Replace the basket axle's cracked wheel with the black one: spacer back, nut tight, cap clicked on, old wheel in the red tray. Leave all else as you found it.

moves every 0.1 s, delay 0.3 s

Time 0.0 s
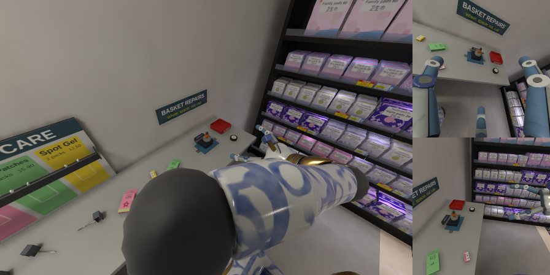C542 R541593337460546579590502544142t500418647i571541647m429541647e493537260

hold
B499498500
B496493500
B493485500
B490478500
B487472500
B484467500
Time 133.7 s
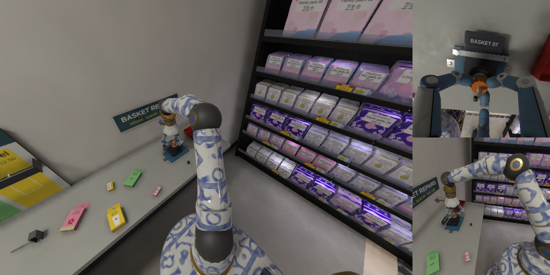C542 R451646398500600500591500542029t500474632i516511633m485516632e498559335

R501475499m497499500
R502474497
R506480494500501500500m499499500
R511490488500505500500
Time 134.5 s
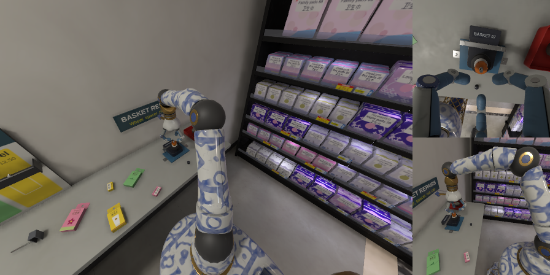C542 R456634393500600501592500539042t500470632i525515633m475514632e501552327

R526522472499514500500
R520529480499512500500
R514533487500509500500
R507535493500507500500
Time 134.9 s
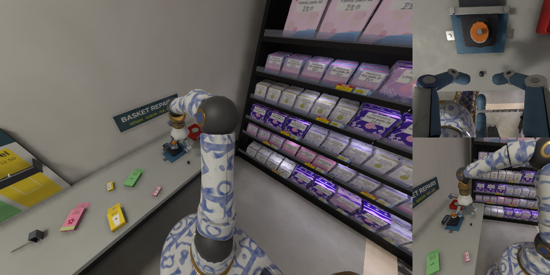C542 R468641380500600500598500520043t500470632i525515633m475514632e505544315

R502531497500505500500
R501521499500503500500e502506511
R500510500
hold
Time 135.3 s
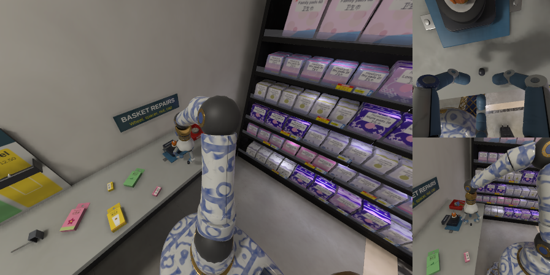C542 R472655376500600500600500509043t500470632i525515633m475514632e506545317

hold
hold
hold
hold
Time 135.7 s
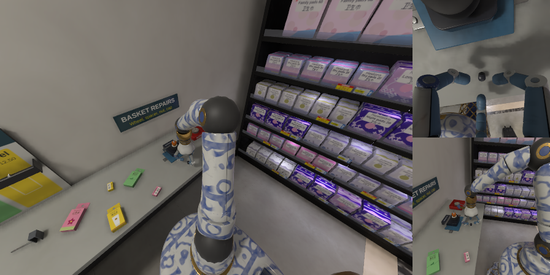C542 R472658376499600500600500508043t500470632i525515633m475514632e506546319

R501504501t500505500i496497500m504498500
R502508502t500506500
R502512502i496497500m504498500
R501513501t500503500i496497500m504498500
R500511501t500502500i496498500m504498500
R500509501t500503500i496498500m504497500
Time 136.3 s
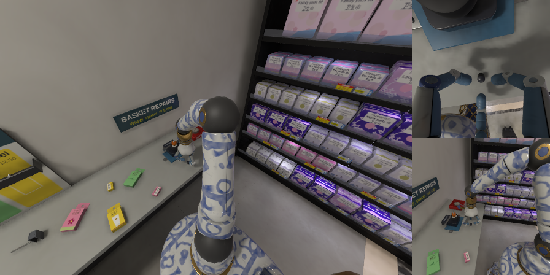C542 R473660376499600500600501508034t500475632i522513633m478513632e506547321

R500506500t500503500i495498500m504497500
R500503500t500503500i496498500m504497500
R500501500t500504500i496497500m504498500
Rt500504500i496497500m504498500
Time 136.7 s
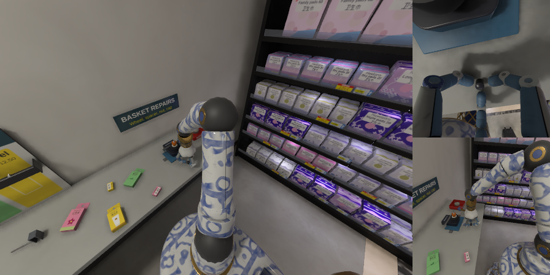C542 R473665377500600500600500508026t500478632i518510633m482510633e506549323

Rt500504500i496497500m504498500
Rt500504500i495498500m504498500
Rt500499500i495498500m500500499
Rt500501499i498499498m502498498
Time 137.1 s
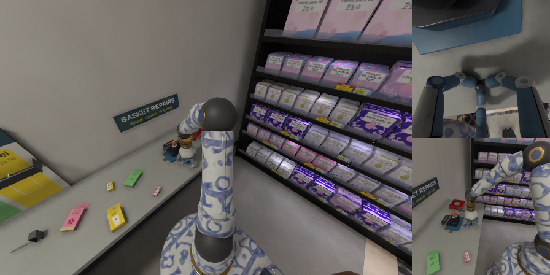C542 R473665377500600500600500508015t500483633i513507633m487508633e506549323

Rt500503497i496497496m505497496
Rt500504497m506497496
hold
Rm505497497
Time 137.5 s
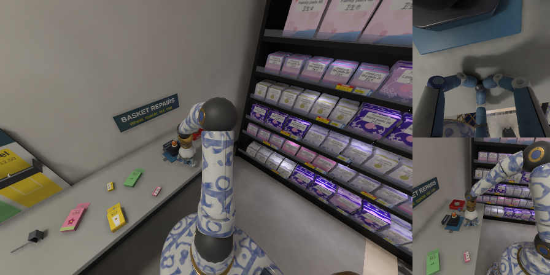C542 R473665377500600500600500508013t500483633i510506633m487507633e506549323

R500499500
R500493500t500503499m504497498
R500484500
R500470500
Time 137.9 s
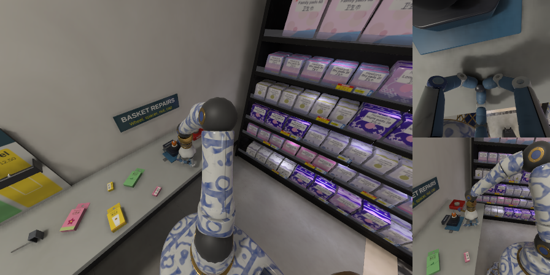C542 R473665377500600500600500508011t500484632i510506632m488507632e506549323

R499459500
R496454503e501490482
R492455507t500504497i495497496m506497496e500495489
R487462513t500505497m506496496e497500500
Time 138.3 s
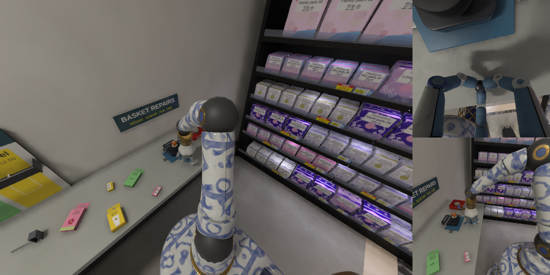C542 R473656377499600501600501508012t500484632i510506632m488507632e506545316

R481470518
R474481526499501500500
R470489531
R470494531
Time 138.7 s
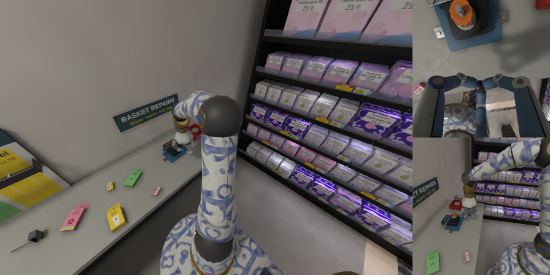C542 R468638381499600501600501508011t500484632i510506632m489507632e505544315

R472497528
R480502520
R487507512
R494508505
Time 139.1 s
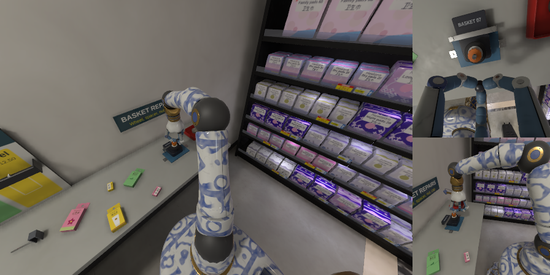C542 R456634393500600499600500507011t500484632i510506632m489507632e499553328

R498508502
hold
R501501500
hold
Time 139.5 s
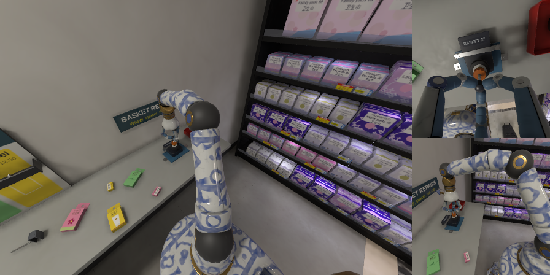C542 R451636398500600499600500507011t500484632i510506632m489507632e496556332

hold
R500500500
hold
hold
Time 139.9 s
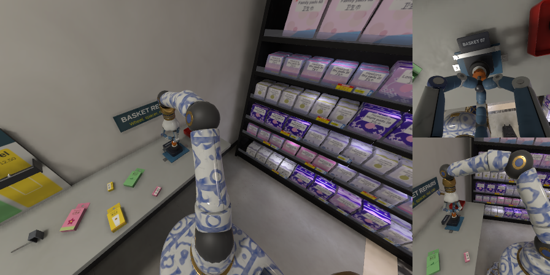C542 R451637398500600500600500507011t500484632i510506632m489507632e496556332

hold
Ri496496497m506495496
R499501499
R499503499e502502502
R499504499e503502503
R500505499
R500506500
R500506500
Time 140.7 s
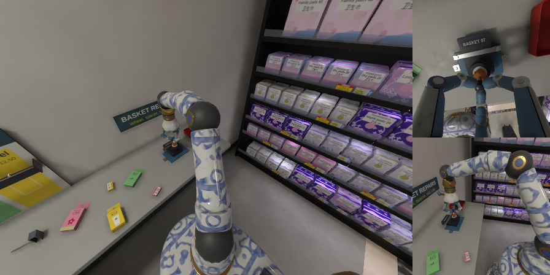C542 R451638398500600500600500507011t500484632i510505632m489506632e497556332

R500505500
R500505500
hold
hold
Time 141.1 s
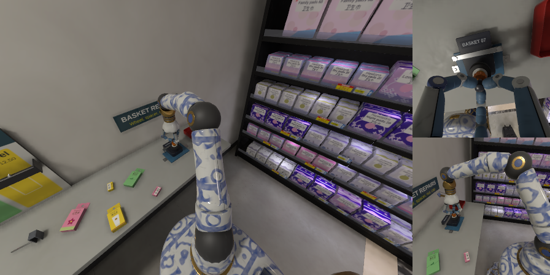C542 R451641397500600500600500507011t500484632i510505632m489506632e497557333

hold
Rt500510494i489493492m512492491
R500501500t500516488i481489483m519487481
Rt500519485i477487477m523486476
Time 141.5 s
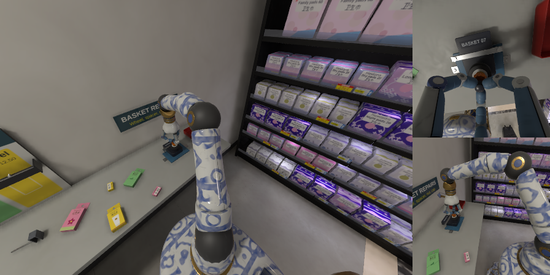C542 R451641398500600500600500507011t500484632i511505632m489506632e497557333

R500502500i477487478
R500503500t500519486
R500504500
R500506500
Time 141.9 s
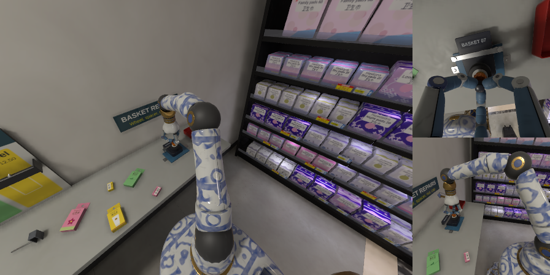C542 R451642398500600500600500507010t500485631i510505631m489506632e497557333

R500508500
R500510500
R500511500i476487477m524486477
R500512500
R500512501
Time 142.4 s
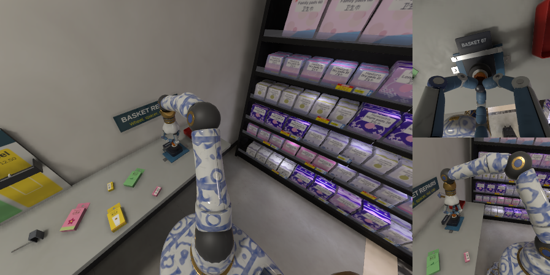C542 R451642398499600500600501507010t500485631i511505631m489506631e497557333

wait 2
R500509501t500515490i479489482m520488483
R500506501t500512493i483491487m517490487
R500503501t500511494i485492489m515491489
R500499501t500509495i487493491m513492491
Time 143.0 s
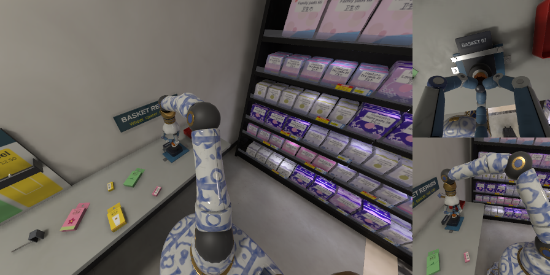C542 R451642398499600500600501507010t500485631i511505631m489507631e496557334

R500497500i488494492m511493492
R500496500t500508495i489495492m511494492
Rt500507496i490495493m510494493
Ri491495493
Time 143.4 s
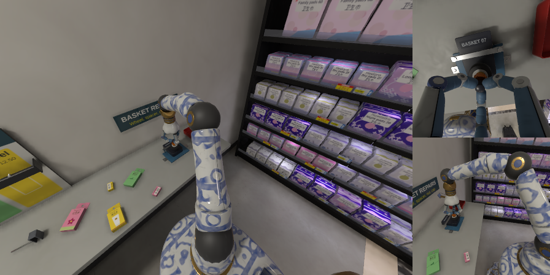C542 R451642397500600500600500507010t500485632i510505632m489506632e497557333

Rm509494493
Rt500506496i492495494
R500500500
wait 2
R500499500
R500500500
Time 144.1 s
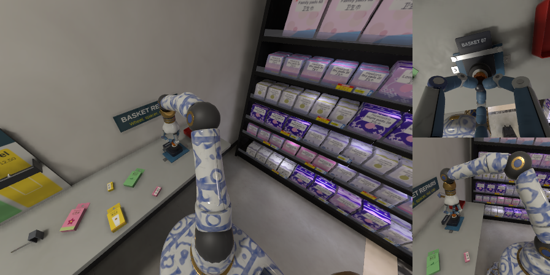C542 R451642397500600500600500507011t500484632i510505632m489507632e497557333

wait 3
Rm508495494
R500498500500499500500t500503498i496498497m504497497
R500497500500497500500t500499500i499500500m501500500
R500497500500496500500i501500500m499500500
R500498500500496500500t500499500i501501500m499501500
R500498500500497500500t500498499i502501499m498501499
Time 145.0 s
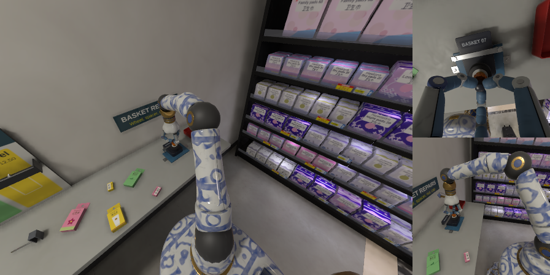C542 R451641397500600500600500509012t500484632i511506632m489507633e497557333

R500496500500497500500t500497499i503501499m498501499
R500485500t500491500i509505500m492505500
R500473499501499500500t500486502i513508500m487507500
R500467499504500502500t500490501i512507500
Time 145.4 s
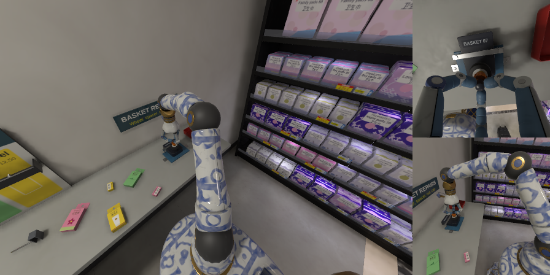C542 R451640398500600500599500514017t500481632i513507632m486508632e497557333

R501468499508501504500m493504500
R501474499512502506500
R501480498515503507500
R500484497516502507500
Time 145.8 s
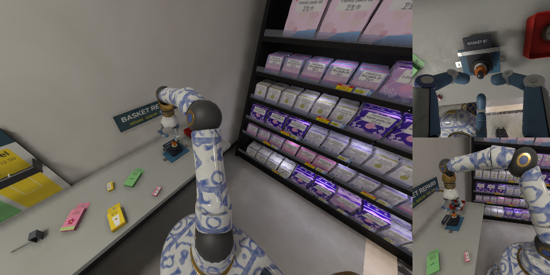C542 R451628398497600506599502514044t500469633i526514632m475515632e498552327

R500484498517502507500
R500484498517502508500
R501485498516502508500
R501489499512502506500
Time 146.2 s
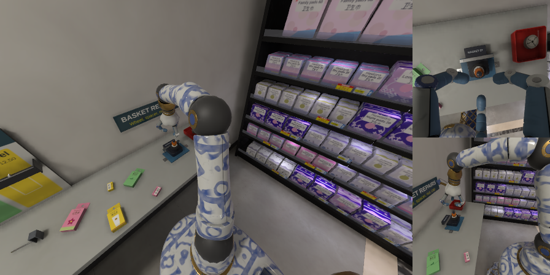C542 R451620398487595529599510512046t500469633i527515632m473515632e501543312

R500492500508501504500
R500496500505500502500
R500497500503500501500
R500498500502501501500
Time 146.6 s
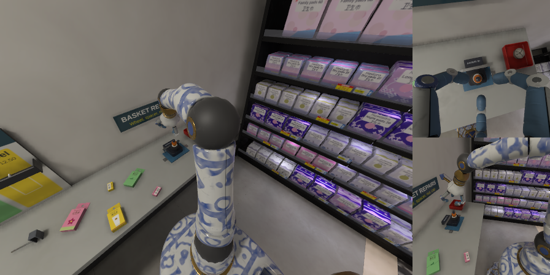C542 R451615398480586546598517512046t500469633i527515632m473515632e502538300

R500498500
R500499500501500501500
hold
hold
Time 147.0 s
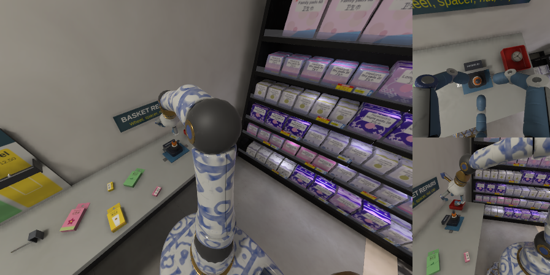C542 R451614398479584549598518512046t500469633i527515632m473515632e502538298

hold
hold
hold
hold
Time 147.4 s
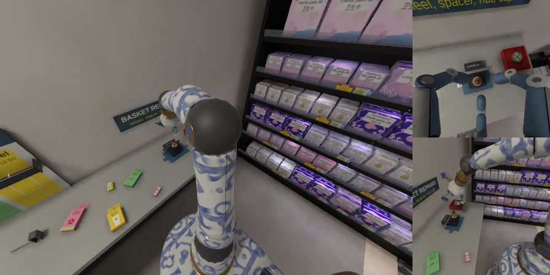C542 R451613398478584550598518512046t500469633i527515632m473515632e502538297

hold
hold
hold
hold
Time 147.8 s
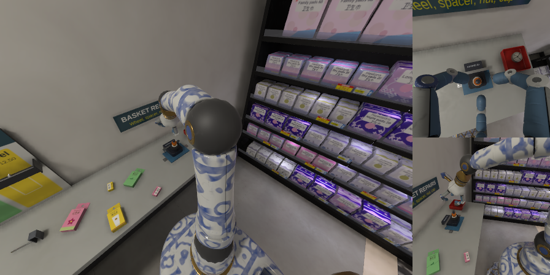C542 R451613398478584550598518512046t500469633i527515632m473515632e502538297

hold
hold
hold
hold
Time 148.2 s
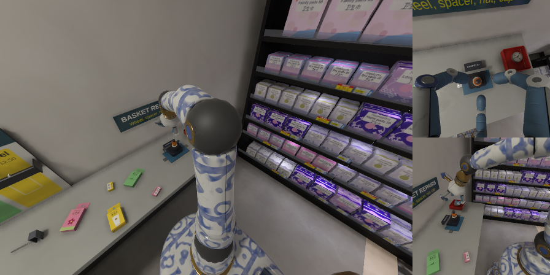C542 R451613398478584550598518512046t500469633i527515632m473515632e502538297

done
